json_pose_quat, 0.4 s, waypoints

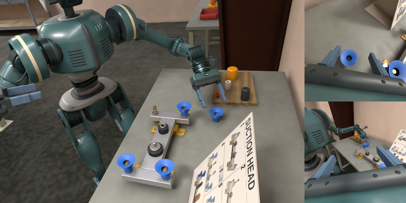R 303 -274 1187, 11 98 -18, 98 -7 20, 110. L 524 268 949, 66 -29 -69, -40 -92 0, 76. Base. Camera 984 -350 1500, -67 48 -57, 64 75 -13
{"right": {"position": [0.303, -0.274, 1.187], "rotation": [0.377, -0.518, -0.567, -0.518], "gripper": 0.110}, "left": {"position": [0.524, 0.268, 0.949], "rotation": [0.080, 0.900, -0.187, 0.385], "gripper": 0.076}, "base": [0.000, 0.000, 0.000]}

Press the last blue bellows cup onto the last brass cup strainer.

{"left": {"position": [0.524, 0.283, 0.940], "rotation": [0.072, 0.903, -0.180, 0.383]}}
